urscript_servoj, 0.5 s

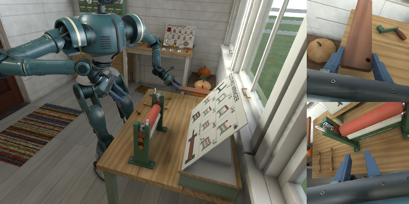R joints 38 79 -50 136 -108 43 35, 394 -189 955, 45 54 -71, 43 -83 -35, 29. L joints -25 65 -29 124 -32 -63 -76, 359 388 791, 79 35 -51, 41 -91 0, 58. Torso joints 393. Base. Camera 948 -650 1360, -54 67 -51, 76 64 4
servoj([0.6604, 1.3812, -0.8730, 2.3673, -1.8855, 0.7590, 0.6172]) # right
rq_move(188) # right
servoj([-0.4293, 1.1364, -0.4988, 2.1713, -0.5502, -1.1049, -1.3312]) # left
rq_move(121) # left
set_torso([0.393])
set_base([0.000, 0.000, 0.0000])

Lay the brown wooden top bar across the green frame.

servoj([0.6607, 1.3824, -0.8724, 2.3685, -1.8841, 0.7594, 0.6174]) # right
servoj([-0.2568, 1.2749, -0.7756, 2.1798, -0.5818, -1.1966, -1.0793]) # left
rq_move(144) # left
